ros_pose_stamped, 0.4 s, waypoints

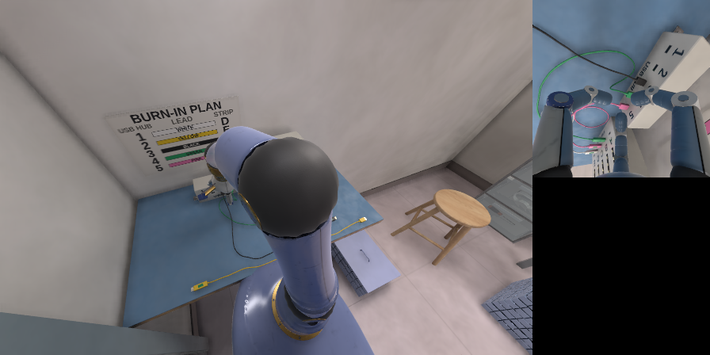R 468 101 881, 30 -1 -95, 95 -6 30, 30, tips 0 -22 132, 20 12 132, -20 11 133. Base. Camera 15 122 1419, 64 -25 -73, -37 -93 0
pose: {position: {x: 0.4678, y: 0.1015, z: 0.8814}, orientation: {x: 0.721, y: 0.677, z: 0.106, w: 0.106}}
gripper: {position: 0.0298}
thumb: {thumb_x: 0.0000, thumb_y: -0.0225, thumb_z: 0.1324}
index: {index_x: 0.0199, index_y: 0.0116, index_z: 0.1321}
middle: {middle_x: -0.0201, middle_y: 0.0115, middle_z: 0.1326}
base: {forward: 0.0000, left: 0.0000, turn_left: 0.000}

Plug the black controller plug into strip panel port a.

pose: {position: {x: 0.3926, y: -0.0078, z: 0.8788}, orientation: {x: 0.867, y: 0.486, z: 0.075, w: 0.076}}
gripper: {position: 0.0300}
thumb: {thumb_x: 0.0000, thumb_y: -0.0222, thumb_z: 0.1319}
index: {index_x: 0.0198, index_y: 0.0114, index_z: 0.1322}
middle: {middle_x: -0.0201, middle_y: 0.0114, middle_z: 0.1327}
